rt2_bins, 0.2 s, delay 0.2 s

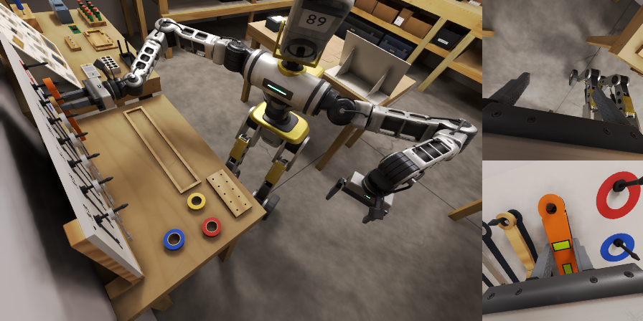R 589 -461 274, 97 -26 0, -26 -97 -2, 33. L 286 391 212, 0 0 -100, 0 -100 0, 110. Base. Camera 752 215 760, -56 -25 -79, -57 81 16

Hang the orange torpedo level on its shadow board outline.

0 128 128 128 128 128 128 255 128 128 128 128 128 128 0 128 128 128
